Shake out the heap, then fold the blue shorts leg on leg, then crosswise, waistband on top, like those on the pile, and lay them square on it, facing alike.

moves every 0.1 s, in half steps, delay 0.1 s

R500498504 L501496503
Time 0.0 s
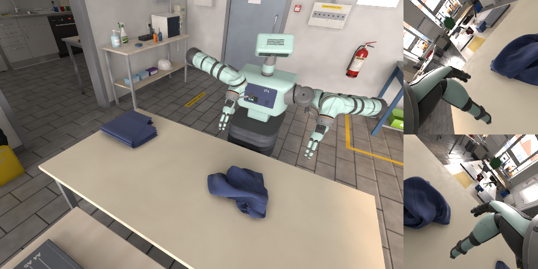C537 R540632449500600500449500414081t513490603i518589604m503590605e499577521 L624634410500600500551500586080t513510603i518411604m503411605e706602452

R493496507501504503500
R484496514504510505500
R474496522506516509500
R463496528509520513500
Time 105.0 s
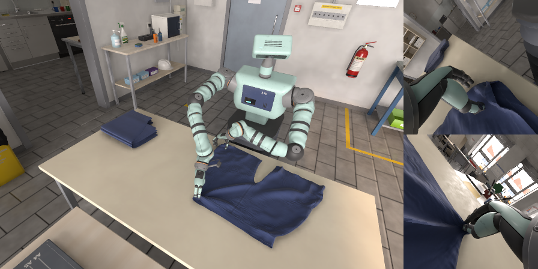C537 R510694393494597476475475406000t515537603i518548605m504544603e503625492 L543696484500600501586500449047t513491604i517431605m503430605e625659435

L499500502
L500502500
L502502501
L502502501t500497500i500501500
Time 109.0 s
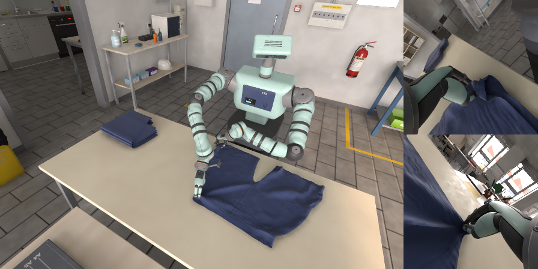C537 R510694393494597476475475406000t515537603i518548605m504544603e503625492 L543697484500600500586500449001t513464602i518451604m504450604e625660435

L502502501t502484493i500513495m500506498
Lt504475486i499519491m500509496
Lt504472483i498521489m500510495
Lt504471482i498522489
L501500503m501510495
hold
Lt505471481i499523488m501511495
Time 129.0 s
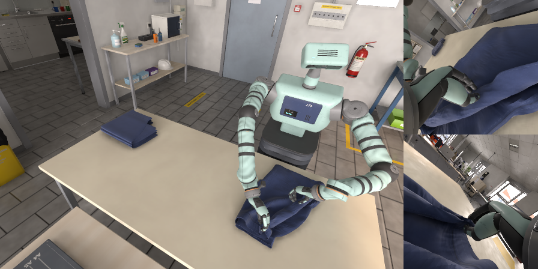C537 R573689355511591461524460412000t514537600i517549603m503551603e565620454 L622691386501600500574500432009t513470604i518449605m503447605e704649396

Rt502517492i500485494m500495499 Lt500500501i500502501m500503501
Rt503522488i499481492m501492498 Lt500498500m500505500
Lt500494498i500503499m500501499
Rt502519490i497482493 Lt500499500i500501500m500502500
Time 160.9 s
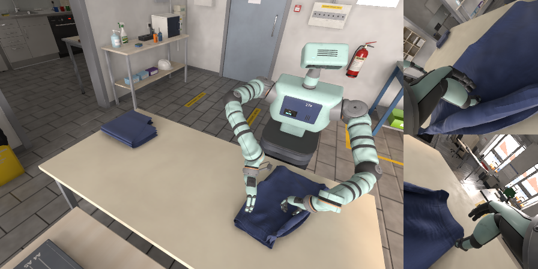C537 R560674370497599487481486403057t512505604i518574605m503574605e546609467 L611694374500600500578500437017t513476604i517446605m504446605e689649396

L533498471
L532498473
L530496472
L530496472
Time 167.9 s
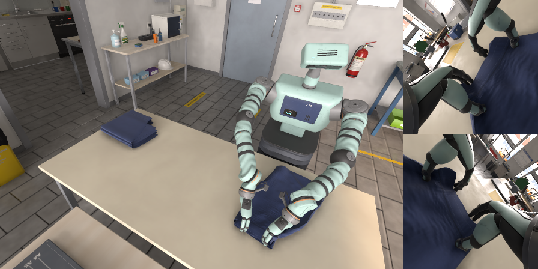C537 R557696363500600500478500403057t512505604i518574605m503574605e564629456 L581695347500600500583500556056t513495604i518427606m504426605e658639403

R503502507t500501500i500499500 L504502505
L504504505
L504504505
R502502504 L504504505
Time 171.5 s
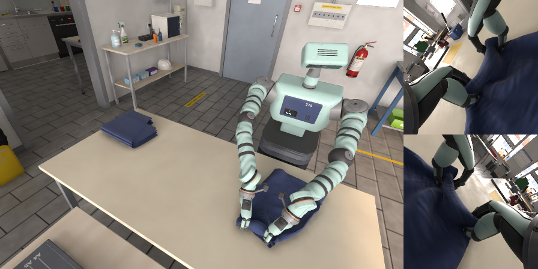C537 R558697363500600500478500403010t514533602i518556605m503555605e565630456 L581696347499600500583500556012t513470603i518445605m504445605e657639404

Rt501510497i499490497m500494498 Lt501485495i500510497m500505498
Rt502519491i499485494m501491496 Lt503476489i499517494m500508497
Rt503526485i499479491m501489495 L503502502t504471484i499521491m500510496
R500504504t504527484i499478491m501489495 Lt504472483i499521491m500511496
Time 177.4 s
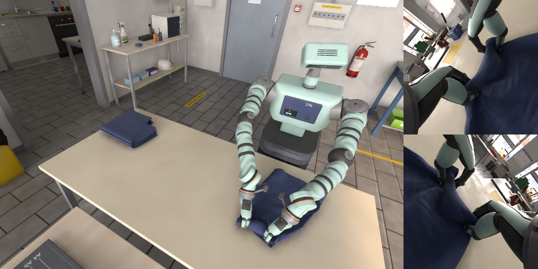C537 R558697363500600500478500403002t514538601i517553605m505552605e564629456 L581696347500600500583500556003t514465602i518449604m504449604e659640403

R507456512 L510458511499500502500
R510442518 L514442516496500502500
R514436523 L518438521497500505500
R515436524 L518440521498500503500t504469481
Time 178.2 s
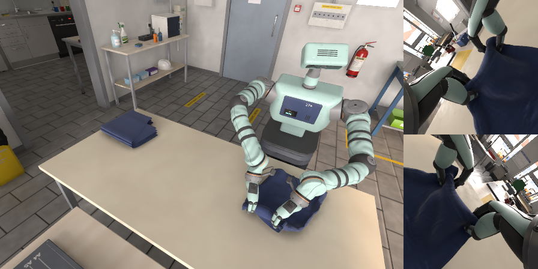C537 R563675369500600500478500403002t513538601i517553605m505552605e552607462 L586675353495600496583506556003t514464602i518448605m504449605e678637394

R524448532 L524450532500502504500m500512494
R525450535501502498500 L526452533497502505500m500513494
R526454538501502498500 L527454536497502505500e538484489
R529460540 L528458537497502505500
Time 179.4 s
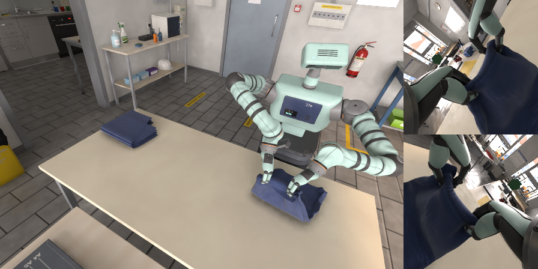C537 R576657387500600500474500403002t513538601i517553605m505552605e547588472 L599657371486599491583517553003t514464603i517448605m504449605e697633390

hold
hold
L502496501
Rm499486494 L500496500
hold
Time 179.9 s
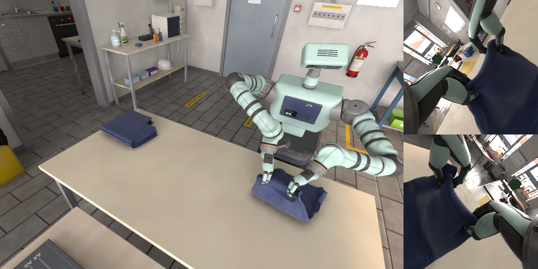C537 R576657387500600500474500403002t513538601i517553605m505552605e547588472 L599657370486599491583517553003t514464603i517448605m504449605e697633390

hold
Ri500476489
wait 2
Rt505527484
B498500500
Rt505527483 B490501500
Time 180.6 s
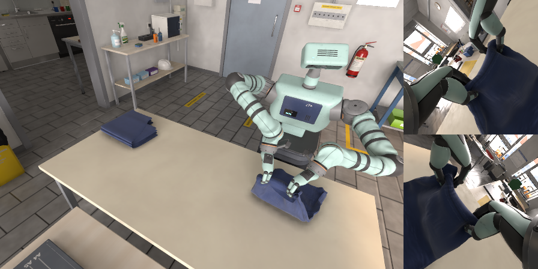C537 R576657387500600500474500403002t513538601i516553605m504552605e547588472 L598657370486599491583517553003t514464603i517448605m504449605e697633390

Ri501475488m500486493 B476503500
Rt505527483 B461505500
B451506500
B445506500
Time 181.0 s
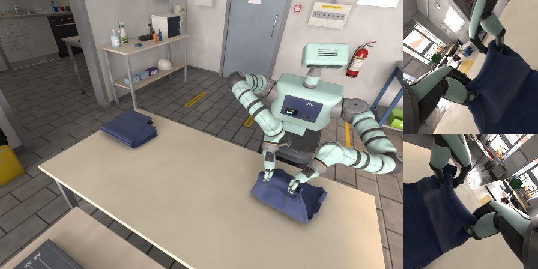C537 R583657397500600501474501403002t513538601i516553605m504552605e557588485 L606657380486599491583516553003t514464603i517448605m504449605e707632403

B445506500
B449506500
B458505500
B470503500
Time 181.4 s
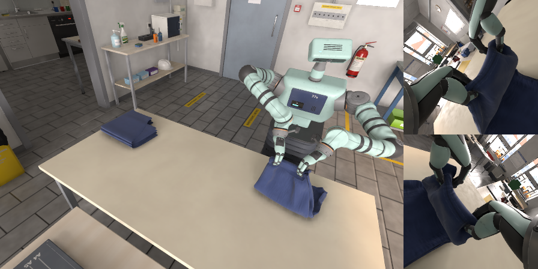C537 R598656417500600500474500403002t513538601i516553605m504552605e570589502 L621656400486599491583517553003t514464603i517448605m504449605e720633421

B484501500
hold
hold
hold
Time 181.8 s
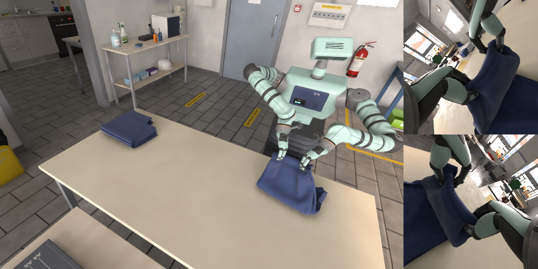C537 R602657421500600500474500403002t513538601i516553605m504552605e573589505 L624657404486599491583517553003t514464603i517448605m504449605e722633424

hold
hold
hold
hold
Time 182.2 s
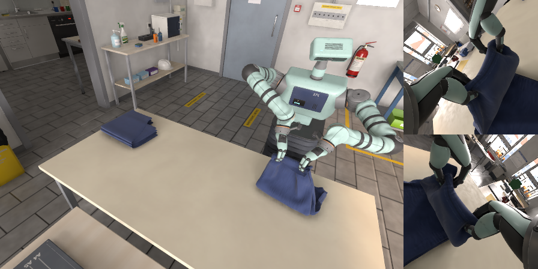C537 R601656421500600500474500403002t513538601i516553605m504552605e573588506 L624656404486599491583517553003t514464603i517448605m504449605e722633424

hold
hold
hold
hold
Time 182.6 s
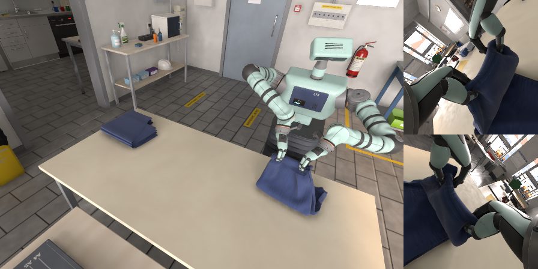C537 R601657421500600501474501403002t513538601i516553605m504552605e573588506 L624657404486599491583517553003t514464603i517448605m504449605e722633424

hold
hold
hold
R505504508 L506504509498500503500
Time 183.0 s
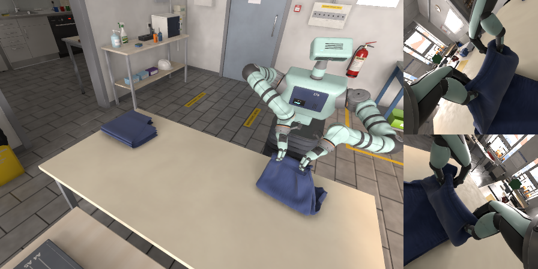C537 R601657421500600500474500403002t513538601i516553605m504552605e573588506 L624656404486599491583517553003t514464603i517448605m504449605e722633424

R512510515 L513510518495502508500
R518516521500502500500 L522518526490502515500
R522522526500504500500 L525524531488502519500i499525488
R522526528 L527528532488504519500
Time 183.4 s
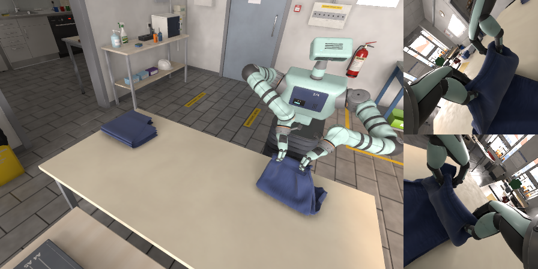C537 R604660424500600500473500404002t513538601i516553605m504552605e572589505 L627660408478596486582526551003t514464603i517448605m504449605e730640426

R520530527498502499500 L525532531490504520500
R518532524500504500500 L524534530490502520500t504469480
R515534521500504500500 L520534527490502520500
R515536521 L520536525488504519500
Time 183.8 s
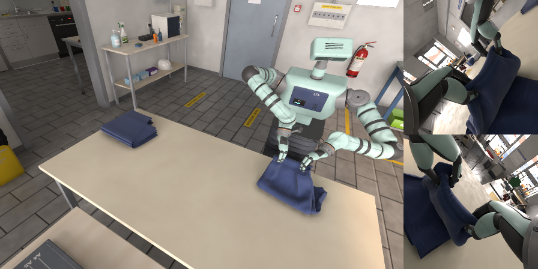C537 R608668429500600500471500404002t513538601i516553605m504552605e572592504 L632668414463591478578542546003t514464602i518448605m504449605e741651433

R515538521500502500500 L520538525488504519500
R513540520500504500500 L518540524491502518500
R511540516 L515540521491502518500
R509540515500502500500 L513542520489502517500
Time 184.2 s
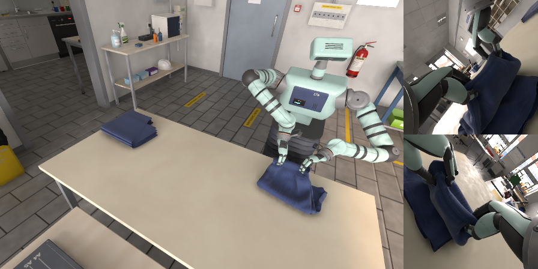C537 R611677433500600500469500405002t513538601i516553605m504552605e573597502 L635677419451583473572556540002t514464602i518448605m504449605e748664443

R509540515500502500500 L513540518490502515500
R507534512 L510532514494502513500
R503522507500502500500 L508522510496502509500
R501510506 L504510505
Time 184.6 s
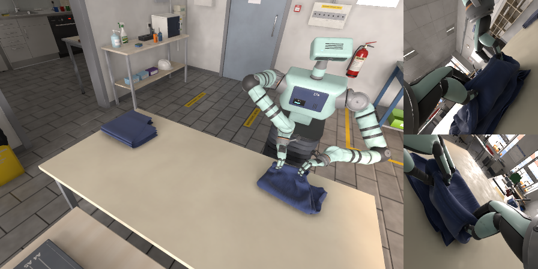C537 R613685435500600500468500405002t513538601i516553605m504552605e574602500 L638685422442575469566566536002t514463602i518448605m504449605e752673453

Lt504470481
hold
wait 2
R499496502
R497498501
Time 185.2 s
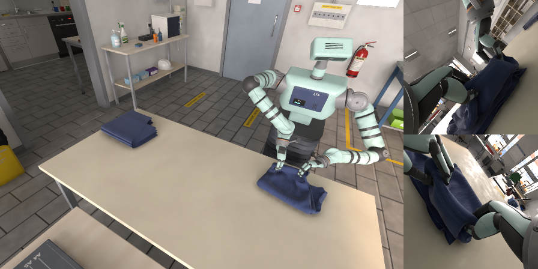C537 R613686436500600500468500405002t513538601i516553605m504552605e574602500 L638686422441574469566567535002t514463602i518448606m504449605e752673454

R497498501
hold
R499496502
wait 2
Rt503515492i500485494m500493497 Lt502482491i499516493m500506497
Rt501491502i501503500m499508500 Lt499508501i499497499m499491500
Rt500472503i501517500m499516500 Lt498527502i499483500m499481500
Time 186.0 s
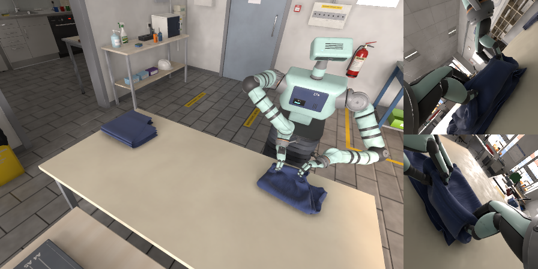C537 R613686435500600500468500405003t513537601i516553605m504553605e574602500 L638686422441574469566567535003t514464602i518447606m504448605e752673454

Rt500469503i501519500m499518500 Lt498531502i499481500m499482500
Rt500470501i501517500m500515500 Lt499530500i500481499m500485500
Rt500488500i500507500m500506500 Lt500513500i500493500m500494500
Rt500498500i500501500 Lt500502500i500499500m500498500
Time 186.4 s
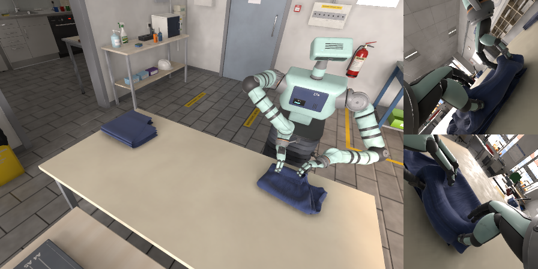C537 R613686435500600500468500405053t513506605i518572605m503571605e574602500 L638686422441574469565567535053t513494604i518427605m503429605e752673454

R501498503 Lm500501500
R501500503 L498498503502500494500t500497500i500502500
R501502503 L498500503506500487500
R501502506 L501500503510500480500
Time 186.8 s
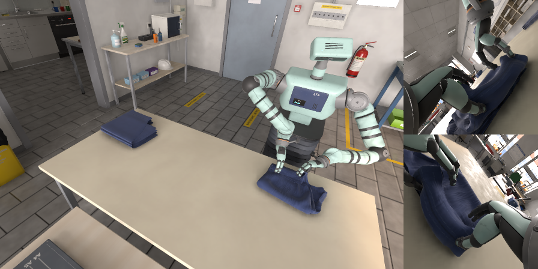C537 R613687435500600500468500405052t513507605i518571605m503571605e574603500 L638686422443577470568564536052t513493605i518428605m503429605e752671451

R503504507 L501502506513500475500
R503504509 L502502508514500471500
R507504512 L502502511514500471500e478452453
R511504519 L506502516516500472500
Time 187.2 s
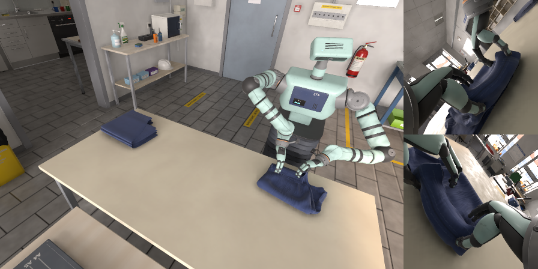C537 R614688436500600500468500405052t513507605i518571605m503571605e574603499 L639688423459589478578546542051t513493604i518429605m503429605e748662442

R519502526 L513500520516500472500
R523500531 L517500525512500474500
R525500535501500498500 L518502528510500478500
R527500536 L518500528509500482500
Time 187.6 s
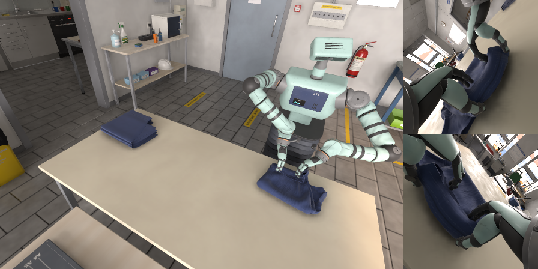C537 R618689442500600500468500405052t513507605i518571605m503571605e574603499 L642689428478597487585526546051t513493604i518429605m503429605e746656437

R525500535 L519500529510500485500
R525500535503500499500 L521500530508500488500
R525500535 L521498530504500491500
R525498535503500499500 L522498533504500493500
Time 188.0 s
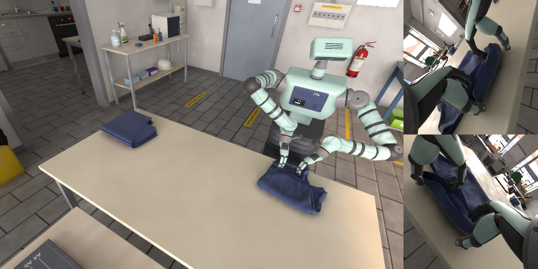C537 R624690450501600501468502405052t513507605i518571605m503571605e576603498 L647690434488599493587514547051t513493604i518429605m503429605e746654436

R525498535 L522498533504500493500
R525500535503500499500 L522498533503500495500
R525500535 L523498534503500495500
R524496532503500499500 L523496534503500492500
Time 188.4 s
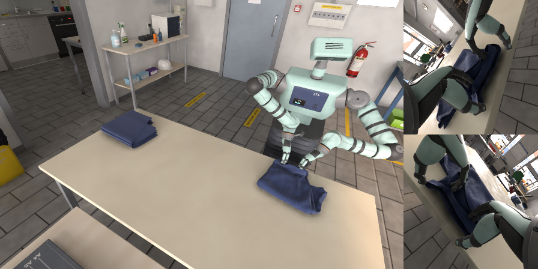C537 R629690457501600503468503405052t513507605i518571605m503571605e579602496 L652690441492600496588509547051t513493604i518429605m503429605e749654437

R521490530504500498500 L521492530503500492500
R513478520504500498500 L513476520504500493500
R506464509 L506462513504500493500
R502456504503500499500 L502456508
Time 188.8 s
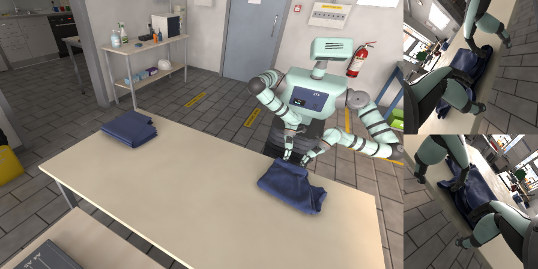C537 R633687462502600505468506406052t513507605i518571605m503571605e580599496 L656687446497600498588503548051t513493604i518429605m503429605e748651435

R500456504 L500458504502498497500
R500464504 L501464503
R501474503 L501472503
R499486502 L499484502
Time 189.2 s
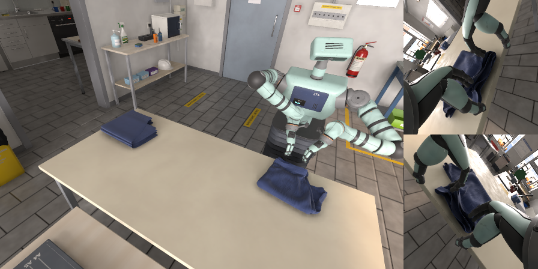C537 R633679462502600506468507406052t513507605i518571605m503571605e579593498 L657679447499600500587501548051t513493604i518429605m503429605e746646432

R499494502
hold
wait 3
L498498503
hold
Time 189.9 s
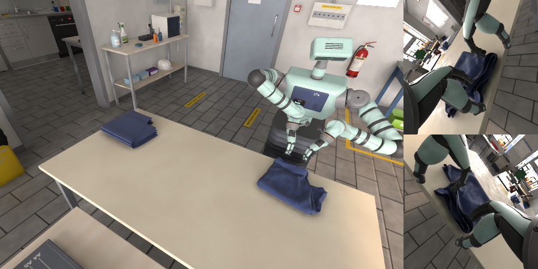C537 R633678462502600506468507406052t513507605i518571605m503571605e579593498 L656678447499600500588501548051t513493604i518429605m503429605e746646432

hold
hold
R491494492 L501496487t500499500
R482492479500502500500t500499500i500502500m500502500 L501496469t500491500i500505500m500503500
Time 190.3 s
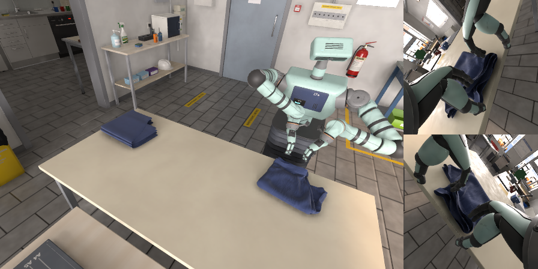C537 R633678461502600506468507406052t513507605i518571605m503571605e579593499 L656678446499600500588501548051t513493604i518429605m503429605e746645432

R473490468500504500500 L498496451499498497500t500498500i500502500m500502500
R466488461497506501500t500497500i500503500m500503500 L498498437t500494500i500507500m500507500
R462486456497506501500 L497498431500500500500t500496500i500510500m500511500
R462488456497506501500t500497500i500502500m500502500 L497496431t500493500i500512500m500512500
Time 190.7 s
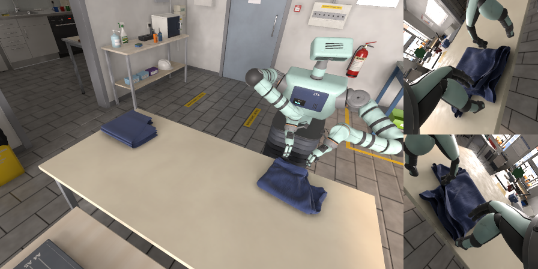C537 R626676453502600506464506407056t513505605i518574605m503574605e576592501 L656678432501600500587499549039t513487605i518436606m503435605e749642431

R462490456497506501500 L498496432t500490500i500505500m500505500
R462490456496508502500t500497500i500502500m500503500 L497496431t500491500i500506500m500505500
R462492456496508502500i500502500m500502500 L496498433t500494499i500506499m500503499
R463496457497506501500t500497500i500503500m500503500 L494502435t501483495i500515496m500509498
